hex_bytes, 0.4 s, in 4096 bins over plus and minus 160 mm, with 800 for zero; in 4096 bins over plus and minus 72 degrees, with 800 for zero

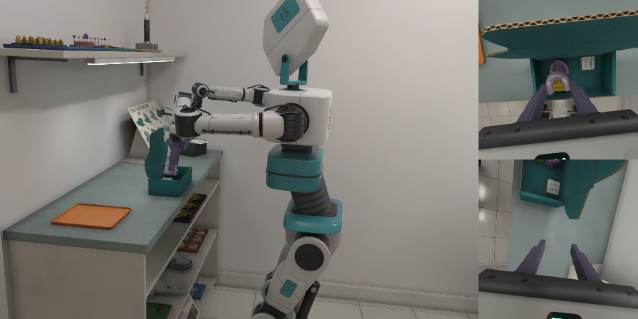R -256 410 1928, -35 93 -10, -93 -34 11, 60. L -239 441 1664, -15 99 0, 5 1 100, 54. Base. Camera 547, 1 24 97, 100 -4 0

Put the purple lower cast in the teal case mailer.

80080080080080080087E74FBA67EF7EF7FE85AA69800800800
